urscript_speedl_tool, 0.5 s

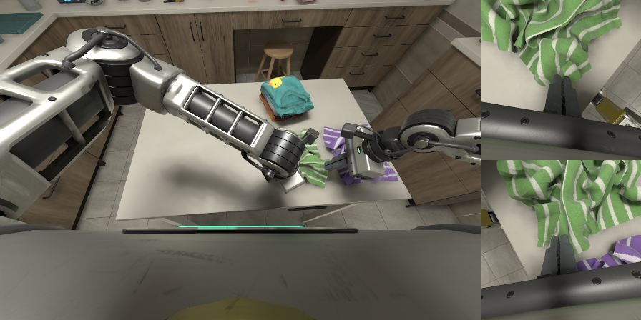R 263 422 205, -30 94 13, 13 -10 99, 2. L 118 422 179, 25 94 22, 45 9 -89, 2. Base. Head 0 62. Camera 1333, 0 88 47, 100 0 0

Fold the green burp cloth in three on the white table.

speedl(in_tool([0.042, 0.027, -0.085, -0.03, -0.05, -0.04]), a=5) # right
rq_move(255) # right
speedl(in_tool([0.012, -0.049, -0.093, 0.00, -0.03, 0.19]), a=5) # left
rq_move(255) # left
set_base([0.000, 0.000, 0.000])
set_head([0.00, 0.00])
